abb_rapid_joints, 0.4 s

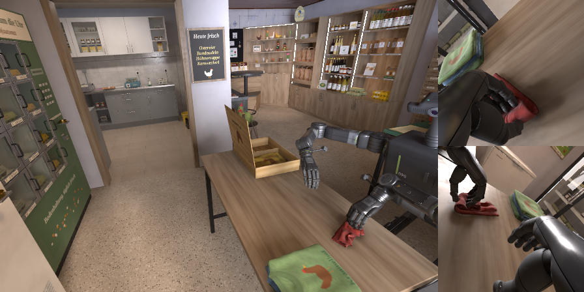R joints 98 67 -84 107 122 -47 -40, 500 -185 902, 12 29 -95, 35 88 31, 62, tips 15 8 124, 21 85 125, 4 85 125, -12 86 121, -28 88 109. L joints 103 24 -100 129 44 -95 107, 437 27 824, 13 0 -99, -99 0 -13, 20, tips 15 -30 124, 21 -65 125, 4 -64 125, -12 -65 122, -28 -66 109. Torso joints 171. Base. Camera 1169 528 1543, -23 -88 -42, -96 28 -6
T_ROB_R: MoveAbsJ [98.2,66.9,-84.4,106.9,122.2,-46.8,-40.4], vmax, fine, tool0;
T_ROB_R: g_MoveTo 62.2;
T_ROB_R: Set_thumb [14.7,8.1,124.3];
T_ROB_R: Set_index [20.9,85.2,125.3];
T_ROB_R: Set_middle [4.5,85.3,124.9];
T_ROB_R: Set_ring [-12.3,85.7,121.5];
T_ROB_R: Set_little [-27.8,88.1,109.5];
T_ROB_L: MoveAbsJ [102.9,23.6,-99.9,129.4,43.7,-95.0,107.5], vmax, fine, tool0;
T_ROB_L: g_MoveTo 19.9;
T_ROB_L: Set_thumb [15.1,-29.7,124.5];
T_ROB_L: Set_index [21.0,-64.8,125.2];
T_ROB_L: Set_middle [3.9,-64.4,125.1];
T_ROB_L: Set_ring [-12.3,-64.7,121.8];
T_ROB_L: Set_little [-27.9,-66.3,109.2];
Set_torso [171.1];
Set_base [0.0,0.0,0.0];

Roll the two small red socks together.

T_ROB_R: g_MoveTo 62.1;
T_ROB_R: Set_thumb [15.1,7.3,124.2];
T_ROB_R: Set_index [21.0,84.4,125.5];
T_ROB_R: Set_ring [-12.3,85.6,122.0];
T_ROB_R: Set_little [-27.7,88.3,109.4];
T_ROB_L: MoveAbsJ [102.9,23.7,-99.8,129.0,43.8,-94.6,107.1], vmax, fine, tool0;
T_ROB_L: g_MoveTo 6.2;
T_ROB_L: Set_thumb [15.1,-36.8,124.6];
T_ROB_L: Set_index [21.0,-57.3,125.3];
T_ROB_L: Set_middle [3.8,-56.6,125.3];
T_ROB_L: Set_ring [-12.3,-55.5,121.8];
T_ROB_L: Set_little [-27.5,-57.9,109.2];
Set_base [0.0,-0.2,0.0];
